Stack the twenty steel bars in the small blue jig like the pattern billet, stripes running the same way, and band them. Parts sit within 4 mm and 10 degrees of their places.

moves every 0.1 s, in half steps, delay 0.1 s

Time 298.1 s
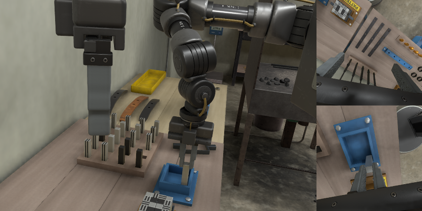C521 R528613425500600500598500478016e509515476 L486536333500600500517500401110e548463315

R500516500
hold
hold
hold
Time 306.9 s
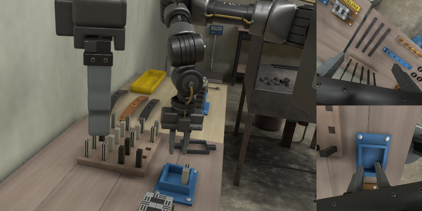C521 R520609440499600500599501513026e515511493 L486536333500600500517500401110e548464315

R429494580500432500500
R429498580500430500500
R429500580500430500500
R427504581500430500500e521490531
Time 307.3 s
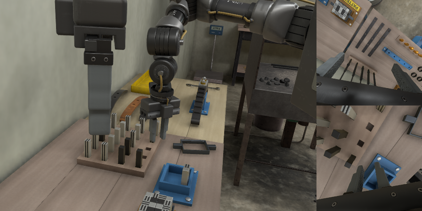C521 R505608457500600500581500558026e522510507 L486536333500600500517500401110e548464316

R429504580501430502500e514490519
R435506572501432502500e511502518
R447508561501438502500e508514514
R466514541502454499500e501518504
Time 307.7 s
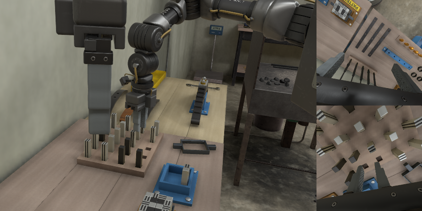C521 R489610475500600499540501592026e526510513 L486536333500600500517500401110e548463315

R481514522502472501500e497510497
R491524507501486502500
R498530501
R502528499500500500500
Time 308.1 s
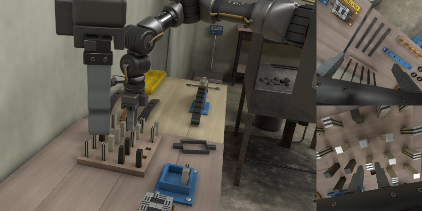C521 R486613479500600500522500598026e526512513 L486536333500600500517500401110e548463315

R499518498
R500510500
hold
hold
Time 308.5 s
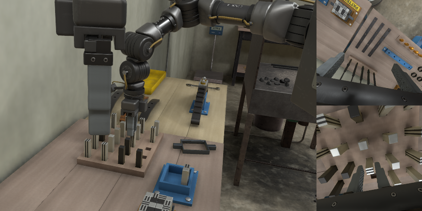C521 R486617479500600500522500598026e525514512 L486536333500600500517500401110e548463315

hold
hold
R500500500500500500487
hold
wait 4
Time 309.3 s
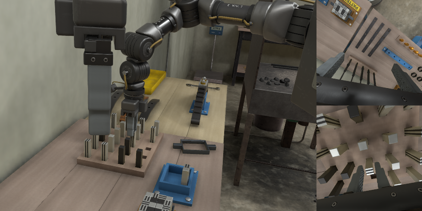C521 R486617479500600500522500598026e525514512 L486536333500600500517500401110e548463315

hold
hold
R502498499500500500496
R502490499
R500480500
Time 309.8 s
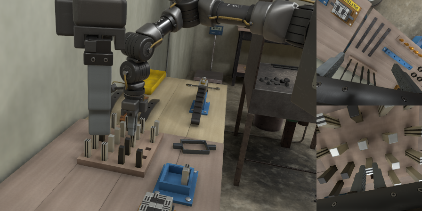C521 R486617479500600500522500598016e525514512 L486536333500600500517500401110e548463315

R499464498
R501454498500502500500
R505452495500508500500
R511460488500518500500
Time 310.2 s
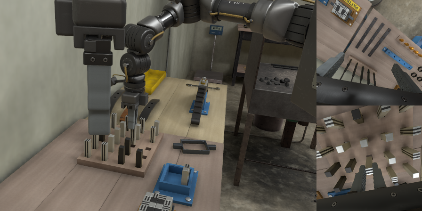C521 R486610479500600500523500597016e526511514 L486536333500600500517500401110e548463315

R525466472500536500500
R539470456500554500500
R554472441500564500500e495490491
R561476435499566498500e492488486
